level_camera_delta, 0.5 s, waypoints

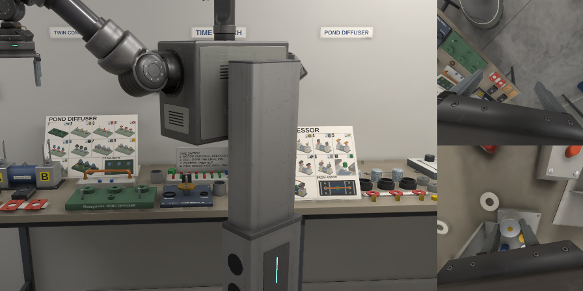R 124 533 1829, 0 100 0, 37 0 -93, 41. L -584 107 1230, 0 100 0, -76 0 -64, 110. Base. Camera 587, 0 23 97, 100 0 0

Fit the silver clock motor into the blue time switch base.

R443428453500499500490 L500500499 B500500500
